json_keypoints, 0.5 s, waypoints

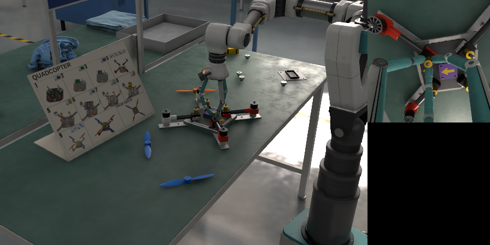R 404 220 69, 0 0 -100, 89 -47 0, 11, tips 0 -14 199, 11 5 199, -8 5 199. Base. Camera -512 1300 817, 62 -62 -49, -71 -71 0
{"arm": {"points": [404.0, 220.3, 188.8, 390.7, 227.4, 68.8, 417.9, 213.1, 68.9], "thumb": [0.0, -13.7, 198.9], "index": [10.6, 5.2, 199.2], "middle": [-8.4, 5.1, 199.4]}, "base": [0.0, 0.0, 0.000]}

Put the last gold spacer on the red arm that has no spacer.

{"arm": {"points": [403.8, 220.4, 176.3, 389.8, 227.8, 56.3, 418.5, 212.8, 56.4], "thumb": [0.0, -15.2, 198.8], "index": [11.7, 5.6, 199.0], "middle": [-9.6, 5.5, 199.3]}}
